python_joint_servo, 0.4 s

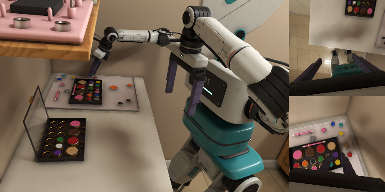R joints 100 98 -97 98 -106 75 41, 406 -633 77, 30 -24 -92, -64 -77 -1, 36. L joints 126 25 -79 109 -50 102 -89, 291 64 293, 0 0 -100, 0 -100 0, 128. Torso joints 301. Base. Camera 713 643 683, -40 -78 -49, -91 40 11
right.servo_j([1.740, 1.704, -1.688, 1.706, -1.842, 1.318, 0.724])
right.gripper.move(0.036)
left.servo_j([2.201, 0.442, -1.385, 1.902, -0.869, 1.773, -1.551])
left.gripper.move(0.128)
torso.move(0.301)
base.move(0.000, 0.000, 0.000)

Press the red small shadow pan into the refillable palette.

right.servo_j([1.832, 1.780, -1.798, 1.559, -1.810, 1.240, 0.491])
left.servo_j([2.199, 0.442, -1.387, 1.906, -0.872, 1.770, -1.549])
torso.move(0.303)
